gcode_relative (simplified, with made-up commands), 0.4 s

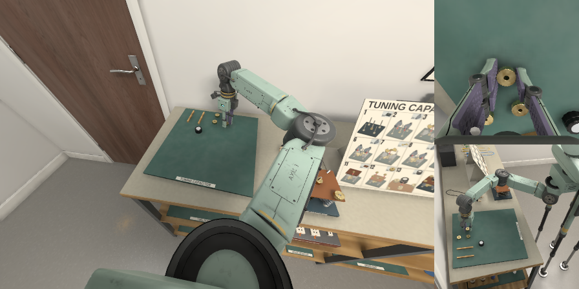R 811 51 29, 0 0 -100, -91 42 0, 24. Base. Camera 234 12 494, 67 10 -74, 15 -99 0

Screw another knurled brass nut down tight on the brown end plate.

G91 G1 X0.0 Y0.0 Z5.9 A0.0 B0.0 C0.0 S16.3
